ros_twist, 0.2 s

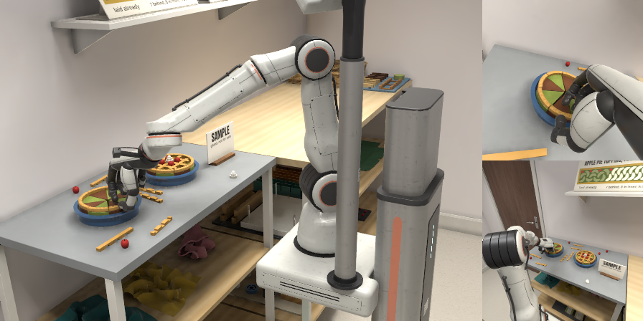R 551 286 908, 19 17 -97, 90 -43 10, 11, tips 24 43 154, 25 90 157, 9 62 104, -14 58 92, -30 55 82. Base. Camera -468 1327 1564, 48 -80 -35, -86 -50 -4

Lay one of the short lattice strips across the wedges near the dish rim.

twist: {linear: {x: 0.000, y: 0.000, z: 0.000}, angular: {x: 0.00, y: 0.00, z: 0.00}}
gripper: {position: 0.011}
thumb: {thumb_x: 0.000, thumb_y: 0.000, thumb_z: 0.000}
index: {index_x: 0.000, index_y: 0.000, index_z: 0.000}
middle: {middle_x: 0.000, middle_y: 0.000, middle_z: 0.000}
ring: {ring_x: 0.000, ring_y: -0.004, ring_z: 0.007}
little: {little_x: -0.003, little_y: 0.004, little_z: 0.009}
cmd_vel: {linear: {x: 0.000, y: 0.000}, angular: {z: 0.00}}
